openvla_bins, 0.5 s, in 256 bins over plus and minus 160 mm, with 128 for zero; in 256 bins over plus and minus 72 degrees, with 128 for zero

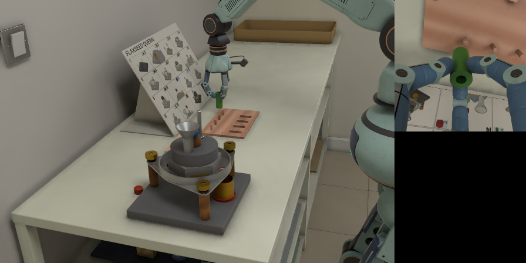R 79 -133 1645, 5 91 41, -59 36 -73, 18, tips 0 -16 146, 15 8 146, -16 9 146. Base. Camera 647, -5 -91 -41

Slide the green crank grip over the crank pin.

113 127 35 128 128 128 5 128 128 128 128 128 128 128 128 128 128 128 128
